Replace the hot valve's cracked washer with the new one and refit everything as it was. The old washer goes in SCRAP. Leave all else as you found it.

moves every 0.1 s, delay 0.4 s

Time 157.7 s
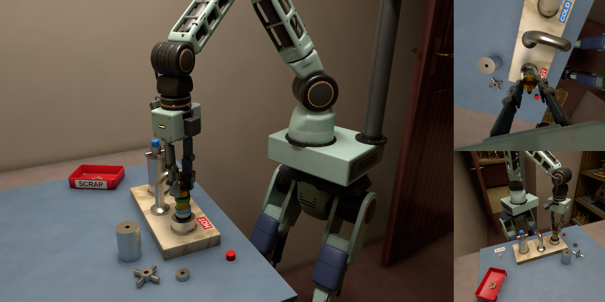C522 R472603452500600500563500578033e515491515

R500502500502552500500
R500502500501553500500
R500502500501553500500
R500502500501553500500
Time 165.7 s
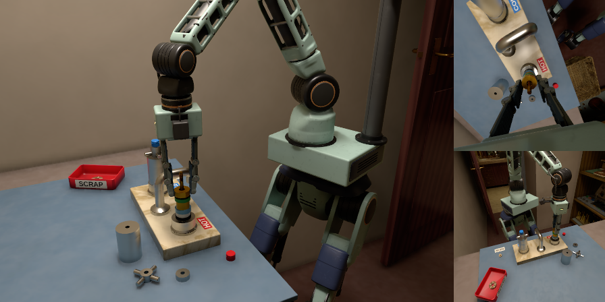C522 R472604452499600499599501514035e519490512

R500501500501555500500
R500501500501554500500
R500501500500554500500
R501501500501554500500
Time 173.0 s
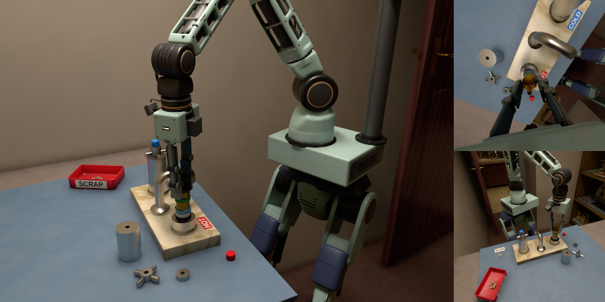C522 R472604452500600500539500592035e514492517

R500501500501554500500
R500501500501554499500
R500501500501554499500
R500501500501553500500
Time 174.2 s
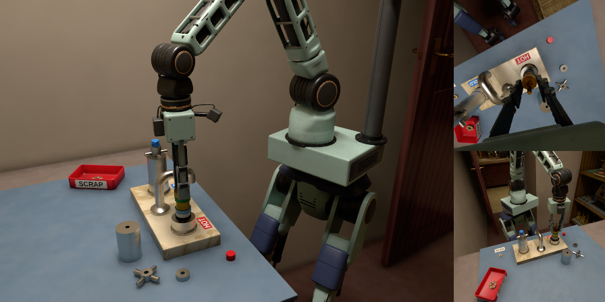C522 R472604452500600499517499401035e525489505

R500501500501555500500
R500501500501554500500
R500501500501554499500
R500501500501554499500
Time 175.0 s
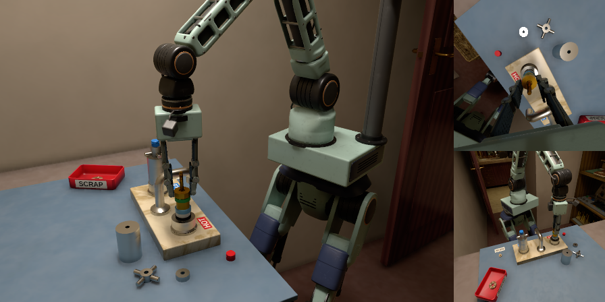C522 R472604452499600499400499491035e530488500

hold
hold
R500501500500499500511
hold
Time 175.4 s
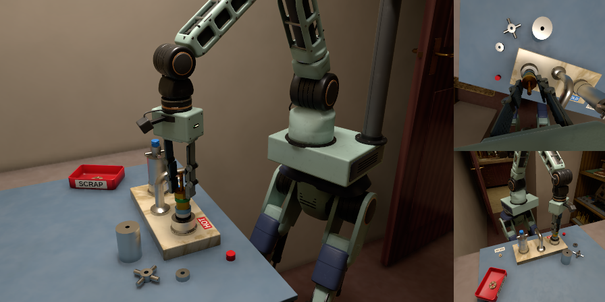C522 R472604452500600500417500555035e533489496

hold
R500500500500500500500
R500500500500496500500
R500500500500477500500
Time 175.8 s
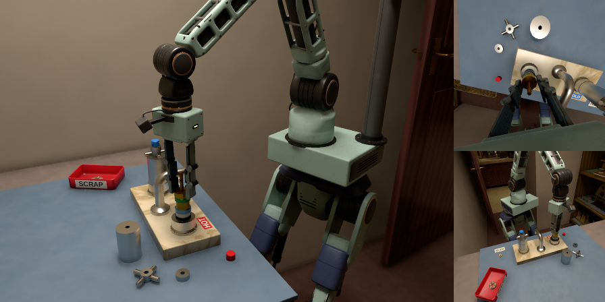C522 R473604452500600500417500556041e533489496

R500500500500457500500
R500500500499448499500
R500500500499446499500e491499510
R500500500499446500500
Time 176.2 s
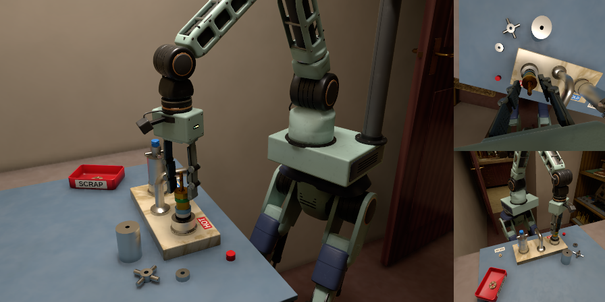C522 R473605452500600500414500550046e533489496

R500500500500446500500
R500500500500446500500
R500500500499446499500
R500500500499446499500
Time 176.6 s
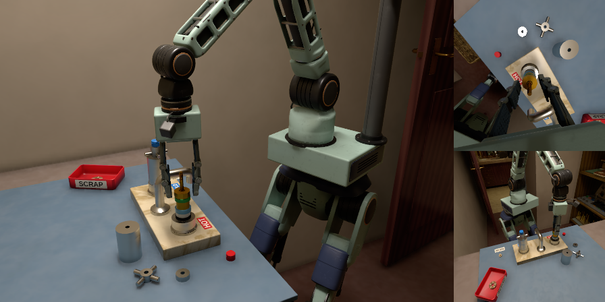C522 R473605452500600500401500485046e530488499

R500500500500446500500
R500500500500446500500
R500500500499446500500
R499500500499446499500
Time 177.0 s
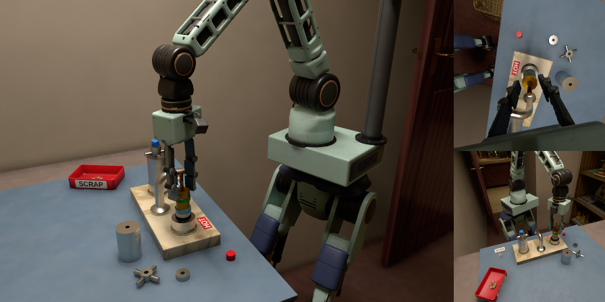C522 R473604452500600500453500412046e527488502

R500500500500446499500
R500500500500446500500e491502510
R500500500499446500500
R500500501499447500500
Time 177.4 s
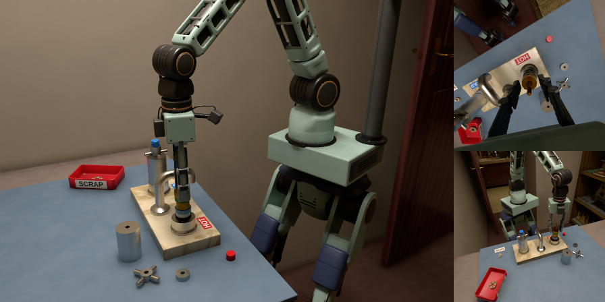C522 R473604452500600500533500406046e525489505

R500500500500446500500
R500500500500446499500
R500500500500447499500
R500500500499446500500
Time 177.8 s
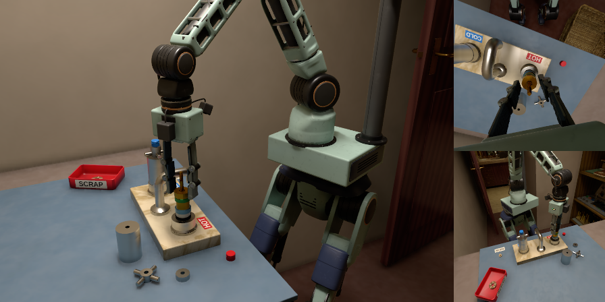C522 R472604452500600500587500450046e521489509

R500500499499445500500
R500500500499446500500
R500500500500447500500
R500499500500446500500e487507513
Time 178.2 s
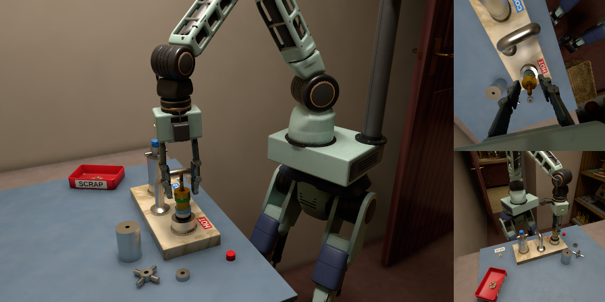C522 R472604452500600500592500539046e518491512

R500500500500446499500
R499500500499446499500
R500500500499450500500
R500500500499468500500
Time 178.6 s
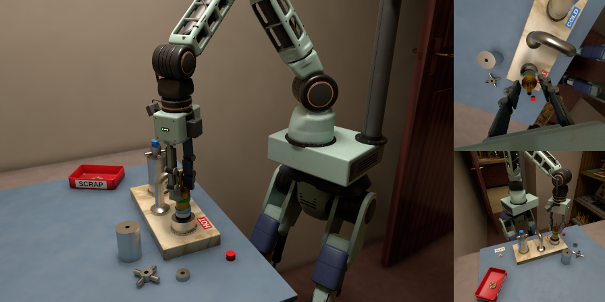C522 R473604452500600500534500594046e514492516

R500500500500489500500
R500500500
R501500500500501500495
hold
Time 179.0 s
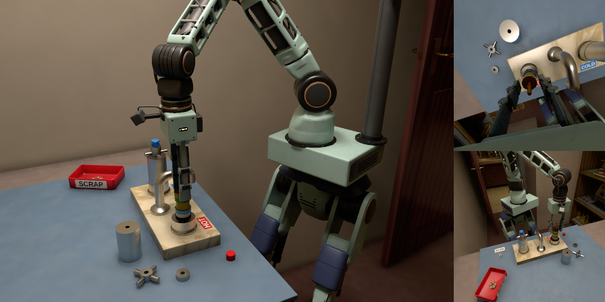C522 R472604452500600500460500592046e508495522

R500500500500500500500
hold
hold
R500500500500500500460
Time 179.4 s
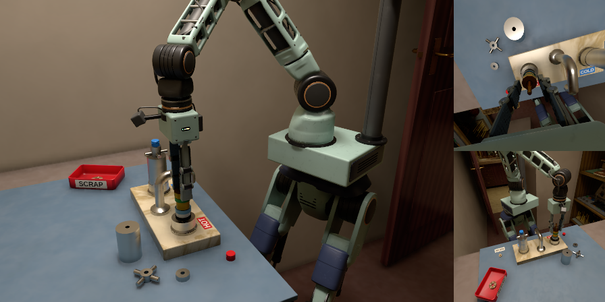C522 R473604452500600500457500590041e507496522

R500500500500500500460
R500500500500500500464
hold
hold
hold
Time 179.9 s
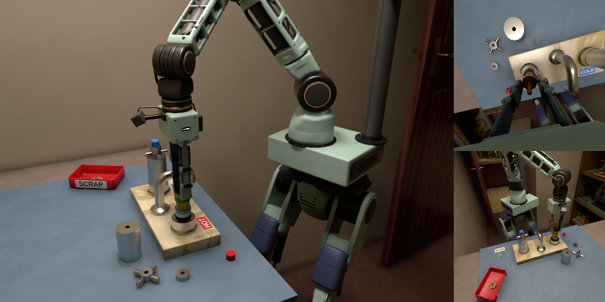C522 R473604452500600500456500590036e507496522

R500500500500504500500
R500500500500522500500
R500501500500542500500
R500501500501550500500
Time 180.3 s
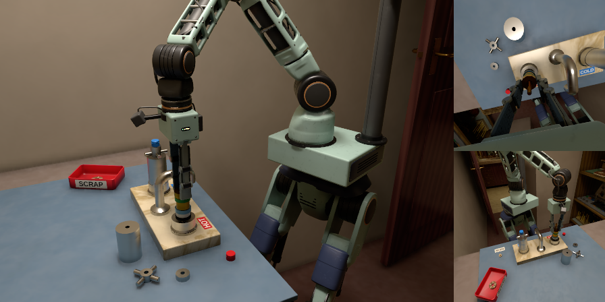C522 R472604452500600500456500590033e507496522

R500501500501552500500
R500501500501552500500
R500501500501553500500
R500501500501553500500
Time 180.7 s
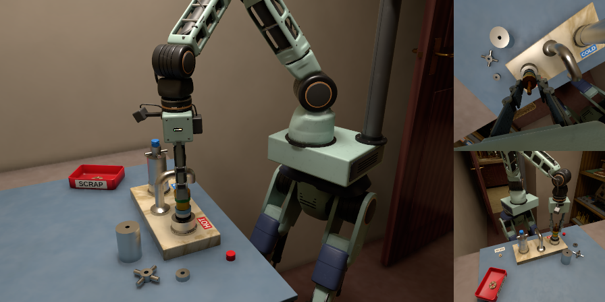C522 R472604452500600500498500600033e510494520

R500501500501552500500
R500501500502552500500
R500501500502552499500e504499492
R500501500501553499500
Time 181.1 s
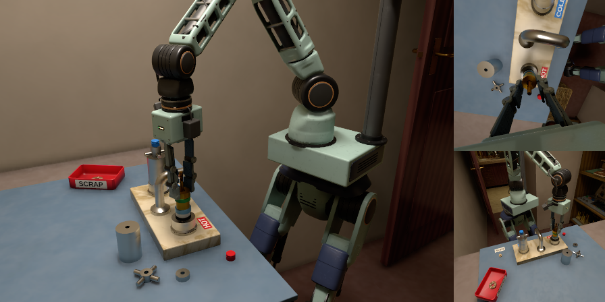C522 R472604452500600499562501578033e515491515

R500501500501552499500
R500501500501552499500
R501501500501552499500
R501501500501553500500
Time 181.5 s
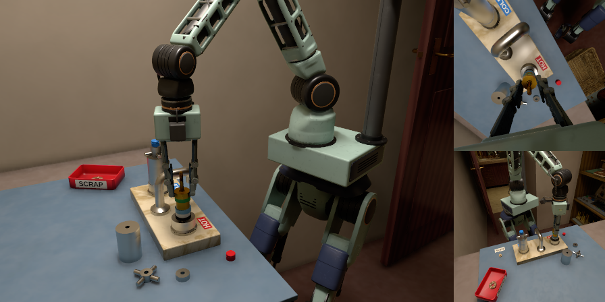C522 R472604452500600500600500510033e519490511

R501501500501553499500
R501501500501552499500
R501501500501552500500
R501501500501552500500
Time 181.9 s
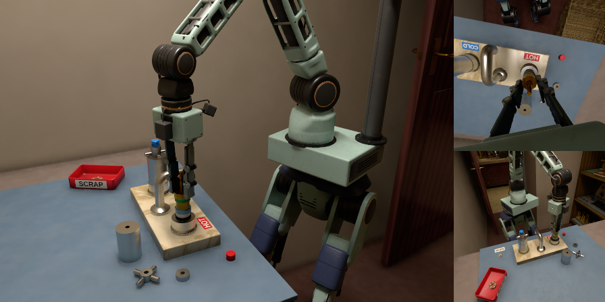C522 R472604452500600499570500429033e523489508

R501501500501552500500
R501501500501552500500e502500494
R501501500501548499500
R501501500501530499500
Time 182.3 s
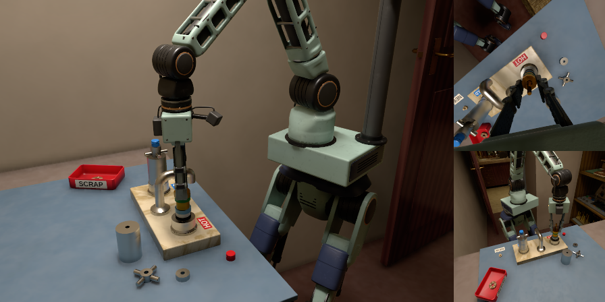C522 R472604452500600499498499400033e526489504

R501501500501511499500
R501501500501502499500
hold
R501501500501504499500
